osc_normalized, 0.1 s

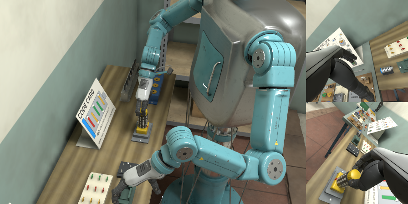R 330 -70 924, 0 0 -100, 53 85 0, 27, tips 12 25 125, 21 65 125, 4 69 126. L 457 397 1029, 0 0 -100, -100 0 0, 96, tips 15 12 123, 21 -106 124, 4 -106 125. Base. Camera 589 965 1833, -21 -75 -63, -97 24 5

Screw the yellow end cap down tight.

[0.000, -0.003, 0.000, 0.000, 0.000, 0.040, 0.71, -0.021, -0.063, 0.016, 0.003, 0.038, 0.010, 0.000, 0.025, 0.006, 0.000, 0.000, 0.000, 0.000, 0.000, 0.000, -1.00, 0.000, 0.000, 0.000, 0.000, 0.000, 0.000, 0.000, 0.000, 0.000, 0.000, 0.000, 0.000]
